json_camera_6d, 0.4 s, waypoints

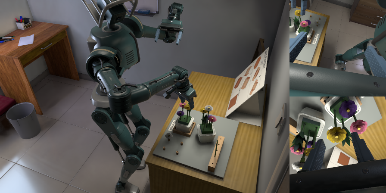R 208 34 1236, 29 62 73, -61 -46 64, 50. L 118 -298 1361, -29 92 -27, -93 -20 32, 110. Base. Camera 1026, -6 -78 -62
{"right": {"position": [0.208, 0.034, 1.236], "rotation": [-0.734, 0.633, -0.246, -0.613, -0.462, 0.641], "gripper": 0.050}, "left": {"position": [0.118, -0.298, 1.361], "rotation": [-0.241, -0.338, -0.910, -0.927, -0.198, 0.319], "gripper": 0.110}, "base": [0.000, 0.000, 0.000]}

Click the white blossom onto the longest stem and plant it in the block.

{"right": {"position": [0.175, 0.054, 1.226], "rotation": [-0.841, 0.520, -0.150, -0.456, -0.532, 0.714], "gripper": 0.050}, "left": {"position": [0.118, -0.298, 1.361], "rotation": [-0.241, -0.338, -0.910, -0.927, -0.198, 0.319], "gripper": 0.110}, "base": [0.000, 0.000, 0.000]}
